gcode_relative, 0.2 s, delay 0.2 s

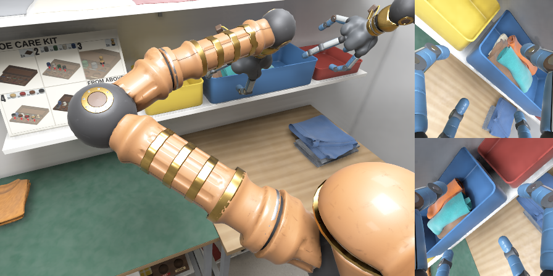R 735 -255 540, 73 7 -68, -68 -2 -73, 131, tips 0 -95 179, 90 0 179, 0 56 179, -109 0 179. L 705 145 540, 73 -3 -68, 68 1 73, 131, tips 0 95 179, 90 0 179, 0 -56 179, -109 0 180. Base. Camera -23 512 920, 72 -27 -64, -34 -94 1

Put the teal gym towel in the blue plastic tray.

T1 G91 G1 X-25.1 Y4.9 Z-8.1 A-0.2 B1.2 C0.0 S195.4
T1 M100 (thumb) 0.0 -6.2 1.0
T1 M100 (index) 8.5 0.0 0.1
T1 M100 (middle) 0.0 8.3 0.0
T1 M100 (ring) -8.4 0.0 0.3
T2 G91 G1 X-20.8 Y5.2 Z-8.1 A0.0 B1.0 C0.0 S195.4
T2 M100 (thumb) 0.0 4.9 0.0
T2 M100 (index) 7.7 0.0 -0.9
T2 M100 (middle) 0.0 -7.8 -0.1
T2 M100 (ring) -7.8 0.0 -0.1
